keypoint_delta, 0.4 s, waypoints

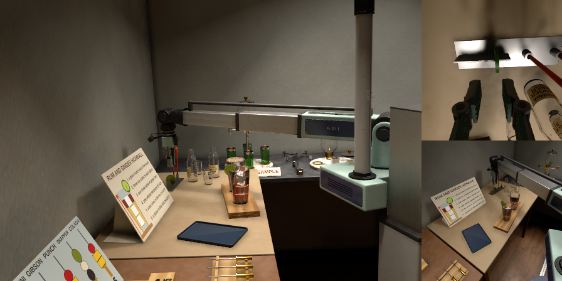R -219 493 1976, 1 100 0, 21 0 98, 26. Base. Camera 614, -1 20 98, 100 6 0

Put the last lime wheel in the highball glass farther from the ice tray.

R490510512499500502499499502 B500500500
